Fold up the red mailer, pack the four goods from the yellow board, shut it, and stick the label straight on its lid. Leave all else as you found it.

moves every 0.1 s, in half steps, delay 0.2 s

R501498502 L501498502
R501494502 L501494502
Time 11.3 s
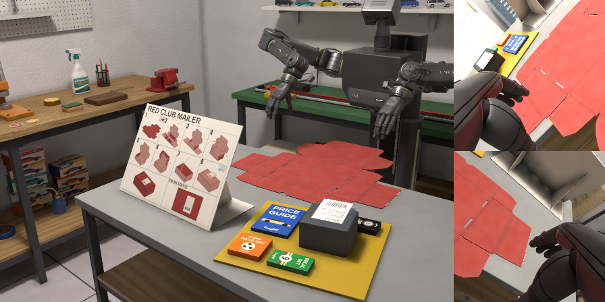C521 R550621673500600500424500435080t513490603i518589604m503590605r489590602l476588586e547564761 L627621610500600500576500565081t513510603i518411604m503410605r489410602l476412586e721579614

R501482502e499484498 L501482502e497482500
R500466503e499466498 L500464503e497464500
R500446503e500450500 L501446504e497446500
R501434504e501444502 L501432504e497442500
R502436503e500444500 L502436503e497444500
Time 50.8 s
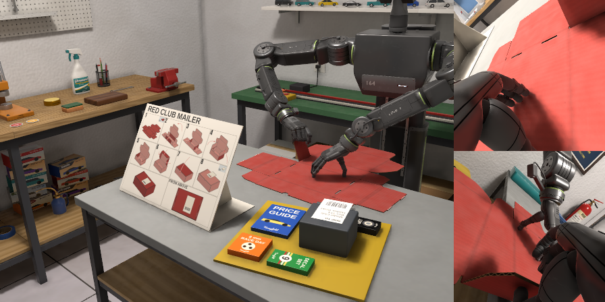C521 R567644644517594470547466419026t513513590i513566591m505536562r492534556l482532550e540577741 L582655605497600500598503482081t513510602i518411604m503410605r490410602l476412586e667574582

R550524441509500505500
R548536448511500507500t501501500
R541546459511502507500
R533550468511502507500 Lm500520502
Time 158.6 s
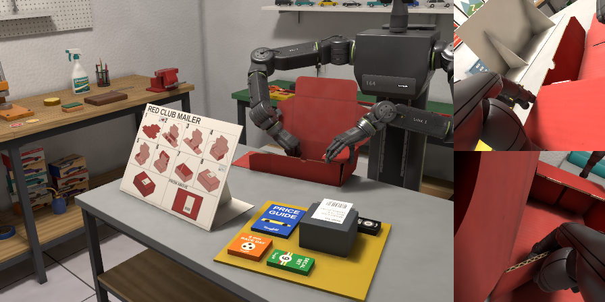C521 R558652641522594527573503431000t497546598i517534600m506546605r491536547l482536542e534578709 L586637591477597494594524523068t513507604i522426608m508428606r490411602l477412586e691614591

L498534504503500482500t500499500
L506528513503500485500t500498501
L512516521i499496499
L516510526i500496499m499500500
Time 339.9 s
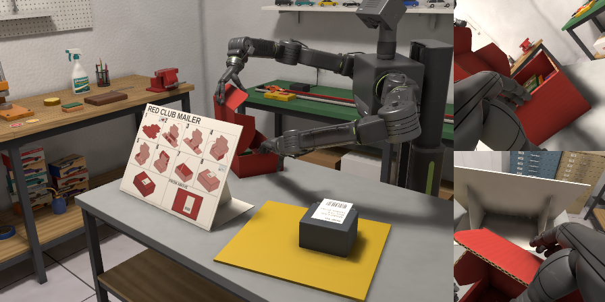C521 R505595637530587461411510455080t512489603i518589604m504590605r490590602l477587586e561571720 L535641606483590540534544417072t513502604i517419605m503417605r490419602l477419590e612590539

L500504504
L500496504m500510501
L497494510i500503500
L498496513i500501500
L499504511i500498499
L501512507i500496499
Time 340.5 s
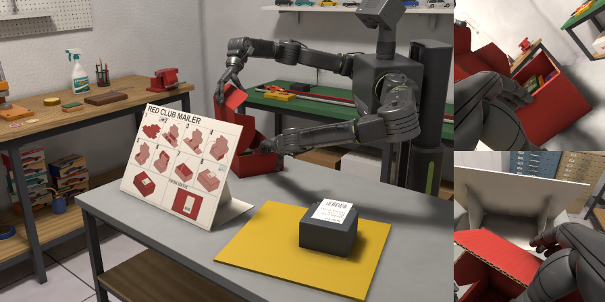C521 R504595637530587461411510455080t512489603i518589604m504590605r490590602l477587586e561571720 L535640607484590540534543416068t513502604i518424606m504419606r490419602l477419590e612589539

L502518505i500494499m499504500
L502520505i500493499m499503500
L502520505i500493500
Li500493500m499504501
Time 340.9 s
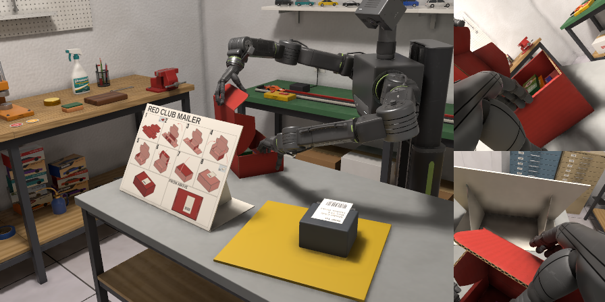C521 R505595637530587461411510455080t512489603i518589604m504590605r490590602l477587586e561571720 L535640608483591539534542416067t513502604i518424605m503422606r490419602l477419590e611589540

Lm500506501
Li500496499
L500512504m500510501
Lm500511501
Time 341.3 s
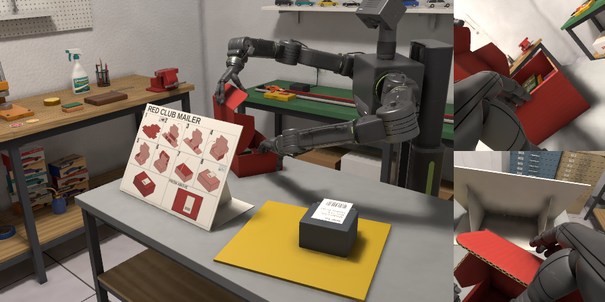C521 R505595637530587461411510455080t512489603i518589604m504590605r490590602l477587586e561571720 L535641608483590540534543416072t513502604i517419606m503416605r490419602l477419590e611590540

L500506504
L500494504m500512501
L500484504m500513501
L501474503
L506474505500492491500i500501500
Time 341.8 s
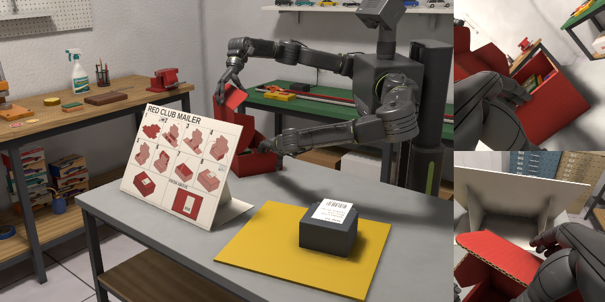C521 R504595637530587461411510455080t512489603i518589604m504590605r490590602l477587586e561571720 L534640608484591539534543416071t513502604i517419605m503418605r490419602l477419590e611589540

L512478513506478479500m500495500
L512490515511472474500i500503501m500492500
L509502513508478479500
L504512506m500496499
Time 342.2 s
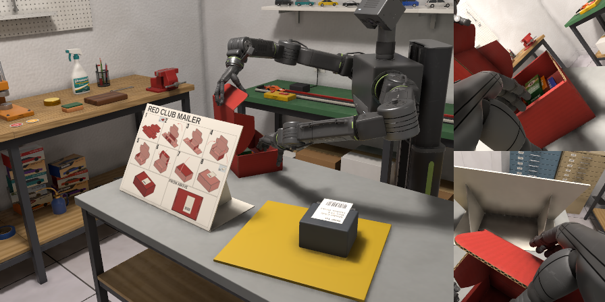C521 R504595637530587461411510455080t512489603i518589604m504590605r490590602l477587586e561571721 L535637609488591539543541419068t513502604i517418605m503425606r490419602l477419590e612588539

L501516503
L502516501
L504514502
L504512502
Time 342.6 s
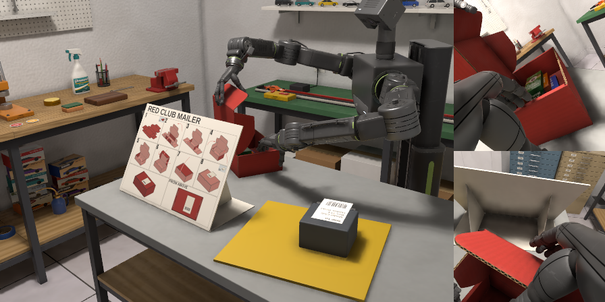C521 R504595637530587461411510455080t512489603i518589604m504590605r490590602l477587586e561571721 L536639610491591541551540424070t513502604i517419606m503420605r490419602l477419590e612588539

L503516504m501501501
L501516503
Lm501504502
hold
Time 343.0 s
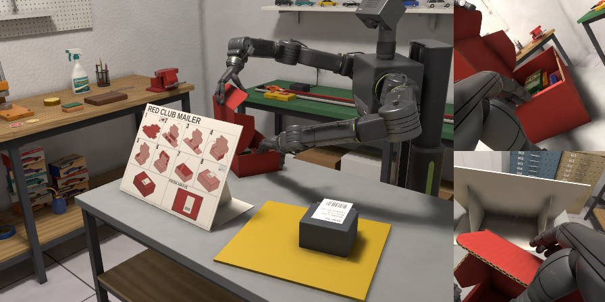C521 R505595637530587461411510455080t512489603i518589604m504590605r490590602l477587586e561571720 L536640609490590542551541424072t513502604i517419606m503416604r490419602l477419590e612589539

Lm500506503
Lm500507503
Lm499507503
R502500505 Lm499508503
R515500519500498500500
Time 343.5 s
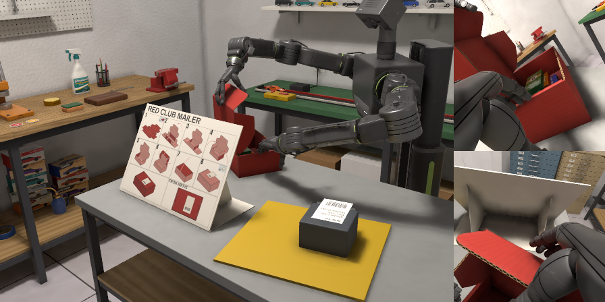C521 R505595637530587461411510455080t512489603i518589604m504590605r490590602l477587586e561571720 L536640609489590542551542425072t513502604i518419606m504416604r490419602l477419590e613589539

R532500534 Lm499509502
R551502541499498502500
R563506539498498504500 Lm499510502
R573516532498498504500e518492579 Lm499510502
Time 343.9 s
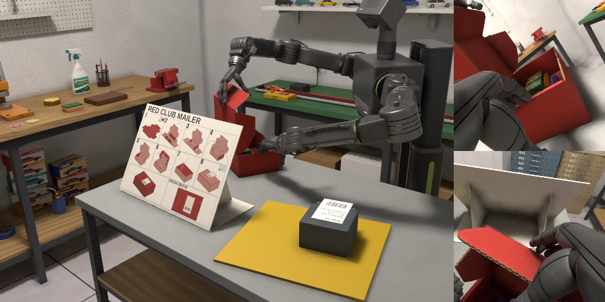C521 R507595639530587461412510454080t512489603i518589604m504590605r490590602l477587586e561571724 L536640609489590543550542425072t513502604i517419606m504416605r490419602l477419590e613589539

R579526531500500504500 Lm499510502
R577538530500500504500m499498500
R573548528502500505500r500499501 Lm499511502
R563556525503498504500m499497500
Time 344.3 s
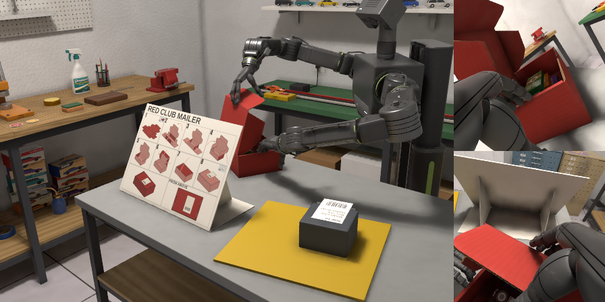C521 R518597645528588460411507454080t512489603i518589604m504591605r490591601l477587586e564569738 L536640609489590543550542425071t513502604i517419606m503417605r490419602l477419590e613589539

R556560522505498503500m499497501 Lm500512502
R546562516507498499500r499498501
R534558513508498497500 Lm500512502
R513550505505500498500e498508499
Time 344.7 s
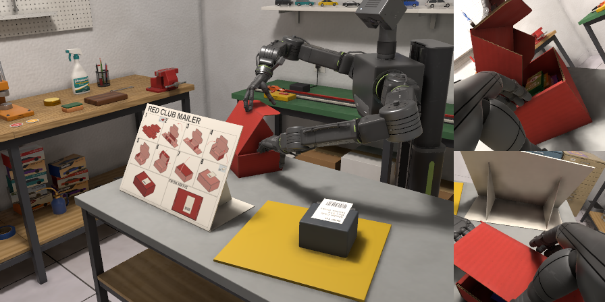C521 R530607649524589462411504454080t512489603i518589604m503590605r490591602l477587586e567570747 L536640609488590543550542425071t513502604i517419606m503417605r490419602l477419590e612589539

R495540497503500504500r500498500 Lm500513501
R482534491501500507500
R476530490501500512500
R478532491502500514500 Lm500514501
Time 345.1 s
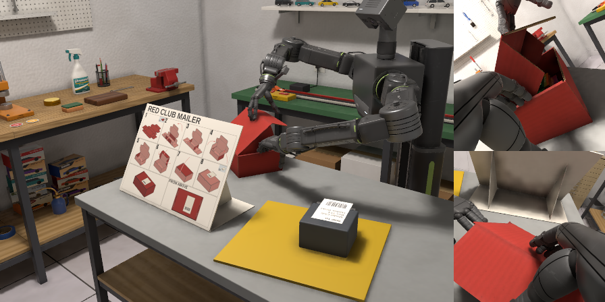C521 R532615650523590464411505454080t512489603i518589604m503588606r490590602l477587586e567572748 L536640609488590543550542425071t513502604i517419606m503418605r490419602l477419590e613589539

R479532492500500518500m500501500r499500500
R479532492502500519500 L503516504
R476532490503500517500t500502501 Lm499514501
R471530490504500511500
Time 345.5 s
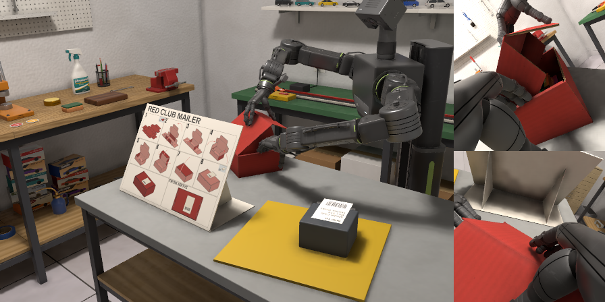C521 R529619648517592465411499454080t513488602i518589604m503589605r490589602l477587586e566574746 L536640610488590543550542425071t513502604i517419606m504418605r490419602l477419590e612589539

R470530489504500504500t499504502
R469530491t499505502m500499500 Lm500515501
R471530490t499507502
R479522494t499508502
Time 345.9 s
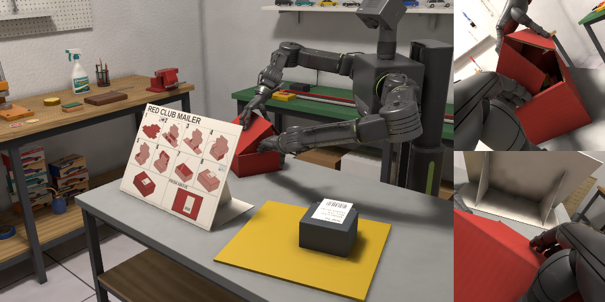C521 R524624646510594467412493454080t513485602i518589604m503590605r489590602l477587586e564577743 L536640610488590543550542425071t513502604i517419606m503418605r490419602l477419590e612589539

Rt499508502r500499501
Rt498508503 Lm501516501
R496508500t498507502
Rt498508502
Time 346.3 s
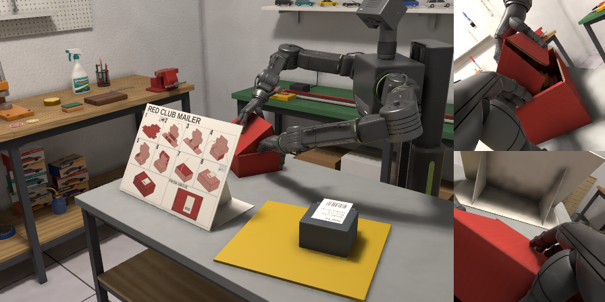C521 R521627645509594467412492454080t513488602i518589604m504590605r490591602l477587586e563578741 L536640610488590542550542425071t513502604i517419606m502418605r490419602l477419590e612589539

Rm499498501
Rt498508502 Lm501517500
Rm499497501r499497501
hold
R501514503498500504500t499508502 Lm501517500
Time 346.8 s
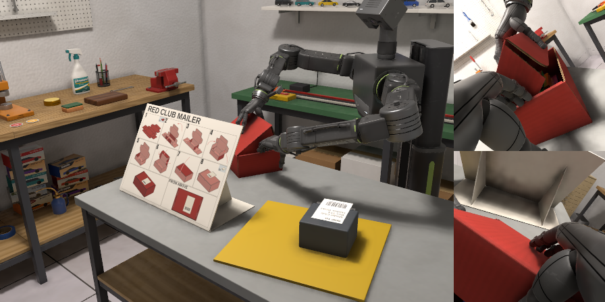C521 R521627645508594467412492454080t513489603i518589604m504591605r490591602l477587586e563579741 L536640610488590542550542425071t513502604i517419606m503418605r490419602l477419590e612589539

R509522505496500512500r499497501 Lm501518500
R515528505495500515500
R521530508495500511500t499508502r499496501e504522520
R528522512501500503500t499508502m498496501e504506513 Le491504500
R538516514506500496500m498495502e505492512
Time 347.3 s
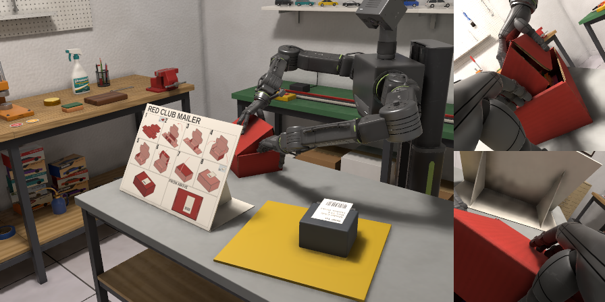C521 R522629645502594465412485454080t513489603i518589604m504591605r489591602l477587586e563581743 L536640610488590543550542425071t513502604i517419606m503419605r490419602l477419590e612589539

R544510515513502493500r500494502
R549504518513502493500t500502501m499493502r500494502
R551504519t501495499m500493501r500495502 Lm500517501
R551508519505500498500t501493499r500496501
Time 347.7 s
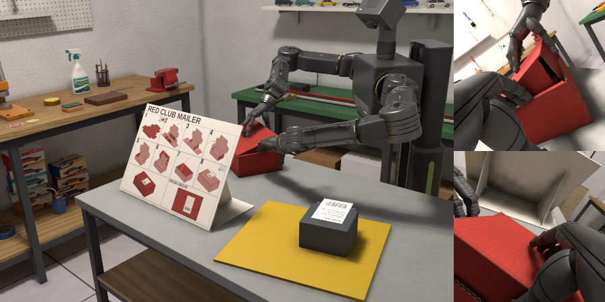C521 R526632647500594466413484454080t512495604i518589604m502592605r489591602l477587586e564581745 L535640610488590543550542425070t513502604i517419606m504419605r490419602l477419590e613590539

R547514517502500501500
R541518516501500503500m501496500r500499500 Lm500518501
R532522512
R524524510r501501500
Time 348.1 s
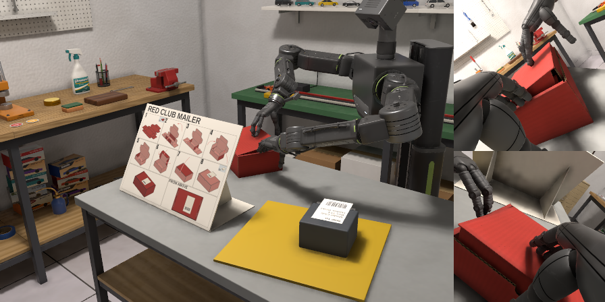C521 R535633650501596471412487454080t513490603i518589604m502588606r489587603l477587586e566580748 L536640610488590543550542425070t513502604i517419606m504419605r490419602l477419590e613590539

R515520505m500499500r501501500
Rr500502499
Rr500502499
Rm500499501
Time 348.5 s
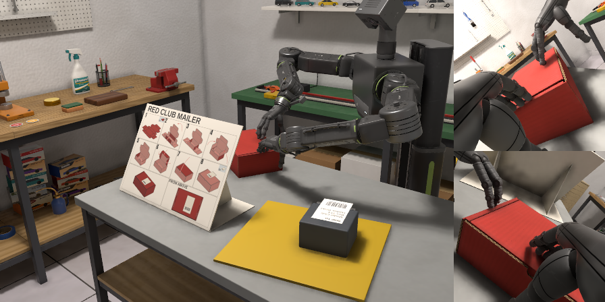C521 R539636652500596471412486454080t513490603i518589604m503587605r489588603l477587586e566584750 L536640610488590543550542425070t513502604i517419606m504419605r490419602l477419590e613590539

Rm500500501
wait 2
R500500500 L503514504
R500490500m500501500e499482497 L503506504e489488504
R500474500e499466497 L503490504m500519500e489474504
R500454500m500501499e500450500 L504470502e490454502
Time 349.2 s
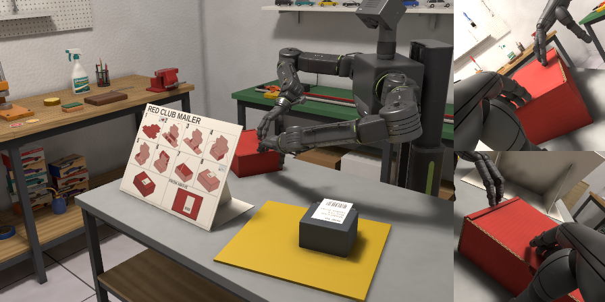C521 R540637652500596471412486454080t513490603i518589604m503588606r490590602l477587586e566584750 L536640610488590543550542425070t513502604i517419606m504419605r490419602l477419590e613590539

R502438501e500442500 L504444502m500501500e495446502
R504432502e501440503 L504430502m500487500e498438499
R504436504e500442500 L504436502m500484500e497442501
R503442504e500444500 L501440503m500489499e495442502
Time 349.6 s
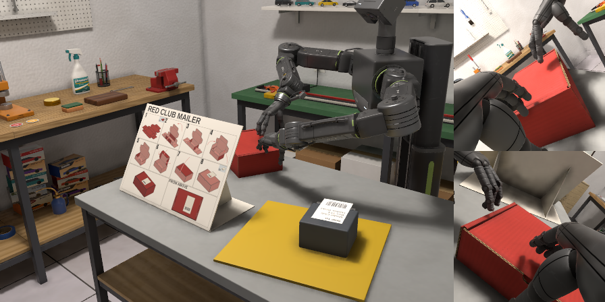C521 R539631652500596471412486454080t513490603i518589604m503589605r490590602l477587586e566577750 L535636610491590542551540424062t513502604i517419606m504436606r490419602l477419590e612584539

R501442503e500442500 L501442503e495444502
R502444501e498444499 L501442503e497444501
R502444501e498444499 L504442502m500499500e497444501
R504446502e498446499 L504446502e497444501
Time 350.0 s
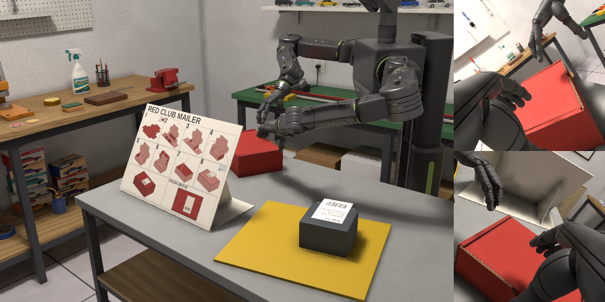C521 R540620652500596471412486454080t513490603i518589604m503589605r490590602l477587586e566567750 L536625610491591541551540424070t513502604i517419606m504420605r490419602l477419590e612574539

R502456501e498452499 L504456502e495446502
R501470503e499468502 L501470503e491462500
Re499482497 L501486503
hold
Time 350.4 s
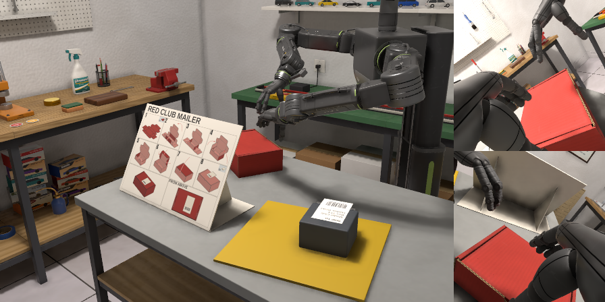C521 R540611652500596471412486454080t513490603i518589604m503589605r490590602l477587586e566557750 L536616610491591541551540424070t513502604i517419606m503419605r490419602l477419590e612565539

R504498502
hold
hold
hold
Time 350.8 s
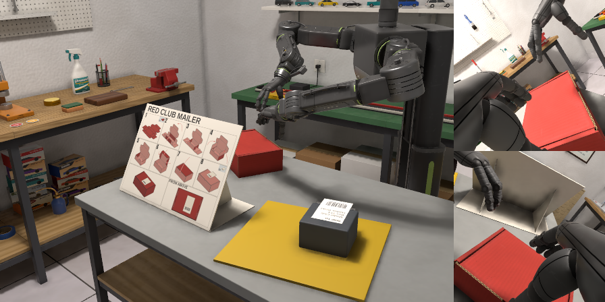C521 R539609652500596471412486454080t513490603i518589604m503589605r490590602l477587586e566555750 L536614610491591541551540424070t513502604i517419606m503419605r490419602l477419590e612562539

E497500
E479500
E451500
E424500
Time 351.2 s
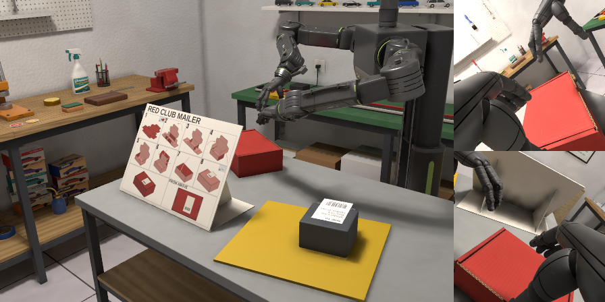C521 R540609652500596471412486454080t513490603i518589604m503589605r490590602l477587586e566555750 L536614610491591541551540424070t513502604i517419606m503419605r490419602l477419590e612562539

E414500
E428500
hold
hold
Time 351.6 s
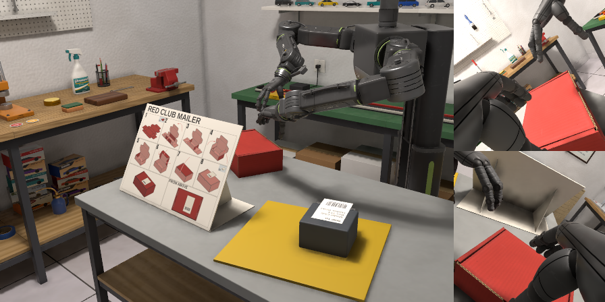C521 R540609652500596471412486454080t513490603i518589604m503589605r490590602l477587586e566555750 L536614610491591541551540424070t513502604i517419606m503419605r490419602l477419590e612562539

hold
hold
hold
hold
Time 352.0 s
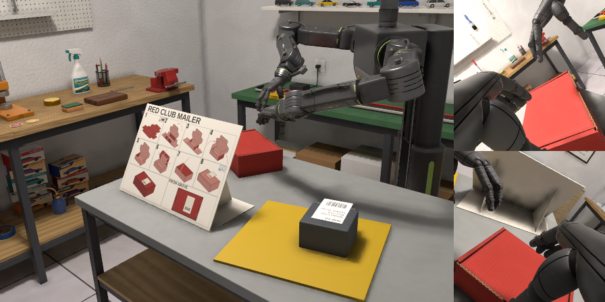C521 R540609652500596471412486454080t513490603i518589604m503589605r490590602l477587586e566555750 L536614610491591541551540424070t513502604i517419606m503419605r490419602l477419590e612562539

hold
B500500503
B499499513
B497498528
L504498500 B495496543
R504498500 B494495556
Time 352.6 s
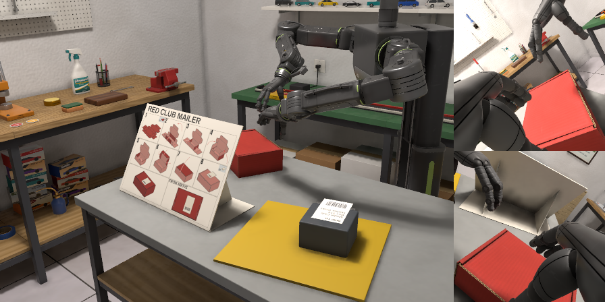C521 R540609650501596471413486452080t513490603i518589604m503589605r490590602l477587586e565555749 L537614607490591541553539425070t513502604i517419606m503419605r490419602l477419590e614562539

B493495566
B493495573
B493494576
B493493575
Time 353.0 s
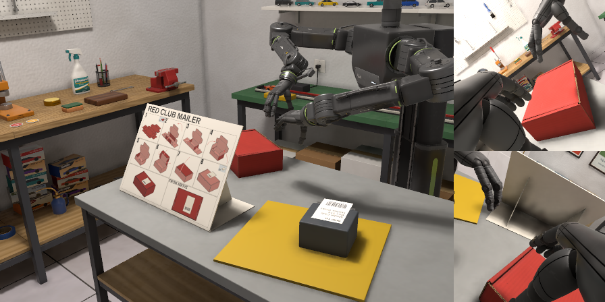C521 R546609636505596471421486441080t513490603i518589604m503589605r490590602l477587586e556555736 L549614593484591539562540433070t513502604i517419606m503419605r490419602l477419590e635562536

B493494570
B493495561
B495496550
B496497536
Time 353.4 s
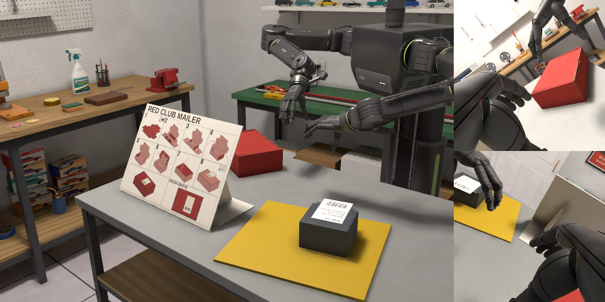C521 R558609614511596473437486424080t513490603i518589604m503589605r490590602l477587586e546555717 L571614574476591534576540449070t513502604i517419606m503419605r490419602l477419590e665562538

B498499521
hold
hold
hold
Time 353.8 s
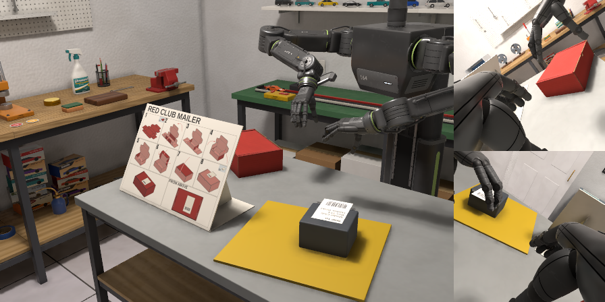C521 R565609607514596474444486418080t513490603i518589604m503589605r490590602l477587586e542555706 L581614568473591532581540456070t513502604i517419606m503419605r490419602l477419590e681562541

hold
hold
R480500528502498501500t500504501i500497501m500497500r500497500l500497501 L505506484503482511500t500496500i500501500m500503500r500502500l500503501
R460502550503496502500t500510501i500492501m500491500r500492500l500493504 L507512466504464521500t500490500i500507500m500508500r500508500l500508502
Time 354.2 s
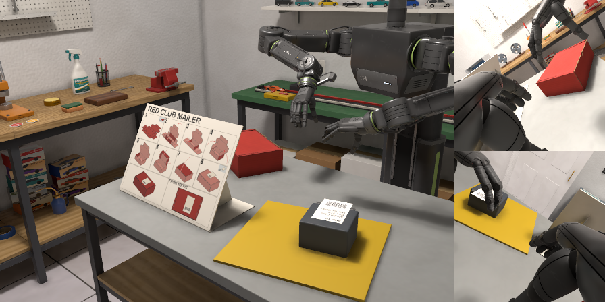C521 R565609607514596474444486418080t513490603i518589604m503589605r490590602l477587586e542555706 L581614568473591532581540456070t513502604i517419606m503419605r490419602l477419590e681562541

R453504558503496502500t500513501i500488501m500487500r500488500l500490505 L508516460502460523500t500487500i500511500m500512500r500511500l500512502
R463502548502496501500i500488500m500488500r500488500l500489503 L507512469500468519500t500487500i500510500m500512500r500511500l500512500
R473500535503496499500i500489500m500488500r500488500l500489502 L505508477499476513500t500488500i500510500m500512500r500511500
R478502529i500488500m500488500r500488500l500489501 L504508479500480512500t500491500i500511500m500505500r500511500l499501499
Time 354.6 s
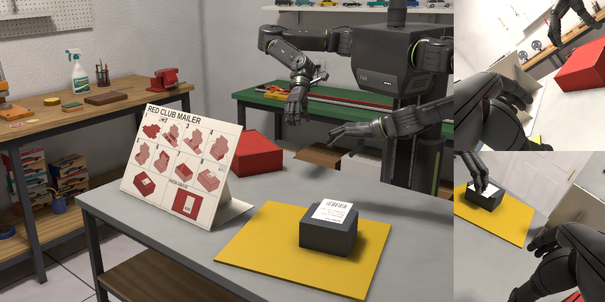C521 R559610614513596476445487417067t513499604i518579605m503579605r490580602l477579590e542555713 L581616563459587528583548471051t513492604i517428606m504429605r490428602l477431593e687565542

R479500527502498501500t499503498i500488500m500488500r500488500l500488500e504486528 L503508483501482510500t500498500i500505500m500505500r500505500l499502500
R479502527502498501500t499508500i500488500m500488500r500488500l500489500e504488524 L505508484503482511500t500498500i500505500m500504500r500504500
R478500529502498501500t500512500i500488500m500488500r500488500l500489500 L504506486503482511500t500494499i500505499m500503499
R478500529502498501500t500512500i500489500m500489500r500489500l500495500 L504508482500480512500t500500501i500503500m500502500
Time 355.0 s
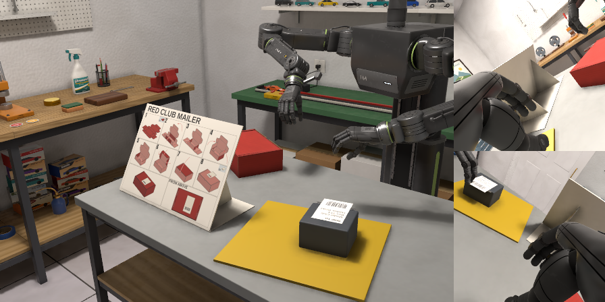C521 R555610618514596477447488416049t513505604i518566605m503566605r490566602l477565592e543554719 L581617559451584523582553480033t513482604i517438606m504437605r490438602l477436592e691567543

R477502530502498501500t500511500i500494500m500495500r500495500l500496500 L504508482500480512500t500496499i500504499m500502499
R477502530502498501500t500511500i500496500m500497500r500497500l500498500 L505508480500478512500t500502500i500499500m500500501
R477502530502496501500t500503499i500496499m500498499 L505508480502478513500
R475500534504496500500t500501500i500499500m500499500 L505510477502476515500m500499500
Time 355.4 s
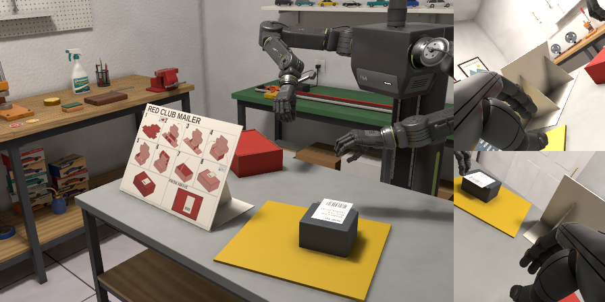C521 R552611622514597478448488416022t512518605i518553606m503553605r490553602l477556592e544553724 L581619556444581518580559489027t513480605i517442605m504441605r490440602l477438592e695574545

R461502549504496500500t500504500 L505514465502466520500
R448504565506494501500t501515496i499494498m500497499 L508520453502452527500
R437504576505494503500t500501500i500501500m500499500e522488563 L511522444503444533500
R433504581505492503500t500500501m500501500 L512524442503440533500
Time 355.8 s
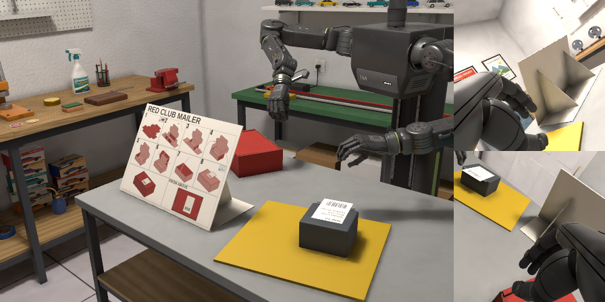C521 R547611628514597480450490414016t513523605i518551605m503552605r490553602l477554592e545552730 L581620551435575511576565501028t513481604i517441605m504440605r490440602l477438592e699584550

R433504581506494501500m500502501 L511526441503440533500e489658627
R433506578506494501500 L505526442502440534500e459654642
R433508578506492501500 L502526443504442535500e430648659
R433506578506492501500 L498526447503444533500
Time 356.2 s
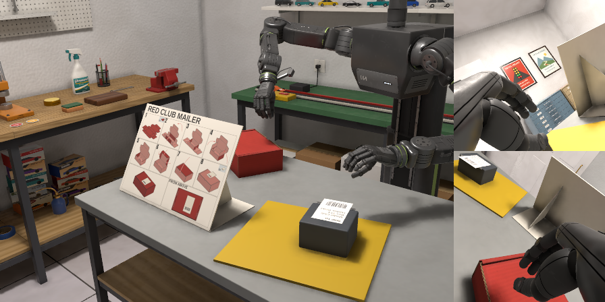C521 R536612641513598484453492412012t513527605i518551605m503552605r490553602l477554592e549550740 L583624541423562489559577524028t513481604i517441605m504440605r490440602l477438592e703610567

R434506579508492503500 L492530453504452528500
R434504579508492503500 L483536459502462523500
R434504579507492504500 L469542467500476514500
R433506578505492503500 L457542474500488507500
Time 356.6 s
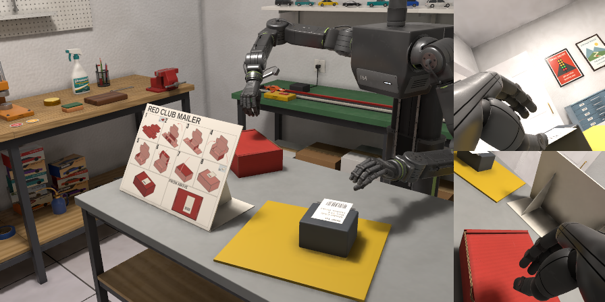C521 R523613656513598488457495410012t513527605i518552605m503552605r490553602l477554592e553553748 L583629529420547462530586542029t513481604i517441605m504440605r490440602l477438592e690632592

R434506577505492503500 L451532477e412508514
R437504576506492501500 L453520478
R437504576508494503500e505508508 L455508477
R444502569507494504500e500500500 L462500479
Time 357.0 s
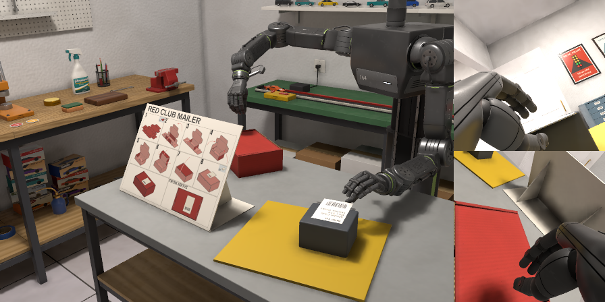C521 R511615669512599492462497408012t513527605i518552605m503552605r490553602l477554592e556556753 L576636524421543456523587544029t513481604i517441605m504440605r490440602l477438592e670638605

R462502547e500500500 L475498487
hold
L499498497
hold
